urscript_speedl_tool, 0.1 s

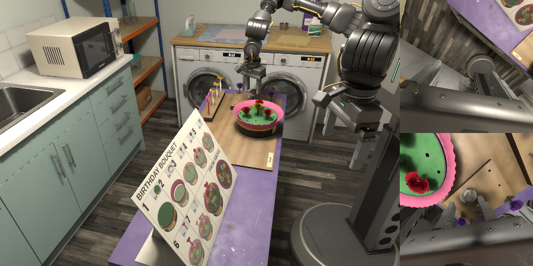R 228 609 1240, 8 99 7, -70 1 72, 51. L 293 391 501, 0 100 0, -11 0 99, 110. Camera 739, -2 57 82, 100 4 0

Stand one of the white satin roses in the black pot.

speedl(in_tool([-0.008, 0.009, 0.025, 0.00, 0.00, 0.00]), a=5) # right
rq_move(136) # right
speedl(in_tool([0.000, 0.000, 0.000, 0.00, 0.00, 0.00]), a=5) # left
rq_move(0) # left
